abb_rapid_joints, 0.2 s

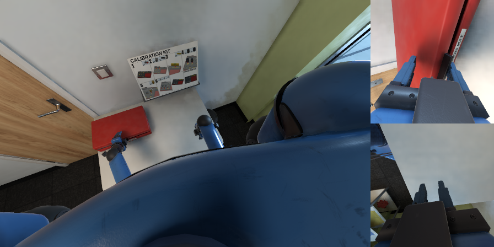R joints 1 -20 113 0 -93 -91, 310 -221 105, 0 0 -100, 100 0 0, 28. L joints 15 -10 89 18 -36 -115, 503 287 84, 71 0 -71, -71 0 -71, 70. Torso joints 839. Base. Head -22 66. Camera 85 -22 942, 38 -15 -91, -37 -93 0
T_ROB_R: MoveAbsJ [1.4,-19.9,112.7,-0.1,-93.0,-91.4], vmax, fine, tool0;
T_ROB_R: g_MoveTo 27.8;
T_ROB_L: MoveAbsJ [14.9,-10.5,89.3,17.8,-36.2,-115.2], vmax, fine, tool0;
T_ROB_L: g_MoveTo 69.8;
Set_torso [839.3];
Set_base [0.0,0.0,0.0];
Set_head [-22.0,66.0];

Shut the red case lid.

T_ROB_L: MoveAbsJ [14.9,-10.2,88.1,18.2,-35.4,-115.7], vmax, fine, tool0;
T_ROB_L: g_MoveTo 69.5;
Set_base [0.0,-0.1,0.0];
